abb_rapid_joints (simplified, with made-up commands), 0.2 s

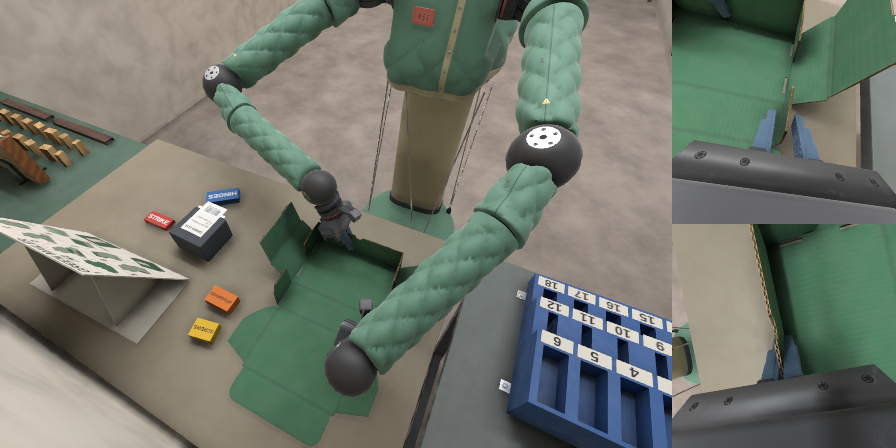R joints 61 40 -84 107 -105 61 -25, 691 -31 27, 1 42 -91, 100 -1 1, 3. L joints 80 11 -109 39 121 -105 26, 900 117 54, -67 -2 -74, 1 100 -4, 24. Torso joints 748. Base. Camera 1186 187 781, -56 -30 -77, -43 90 -3
T_ROB_R: MoveAbsJ [61.4,40.0,-84.5,107.2,-105.3,60.7,-25.0], v10, fine, tool0;
T_ROB_R: g_MoveTo 2.5;
T_ROB_L: MoveAbsJ [80.1,11.0,-109.4,39.4,120.6,-105.4,25.6], v10, fine, tool0;
T_ROB_L: g_MoveTo 23.7;
Set_torso [748.0];
Set_base [0.0,0.0,0.0];

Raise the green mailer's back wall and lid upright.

T_ROB_R: MoveAbsJ [61.3,40.0,-84.4,107.1,-104.9,60.7,-25.2], v10, fine, tool0;
T_ROB_R: g_MoveTo 0.4;
T_ROB_L: MoveAbsJ [79.9,11.3,-109.3,39.9,120.5,-105.1,25.9], v30, fine, tool0;
T_ROB_L: g_MoveTo 0.0;
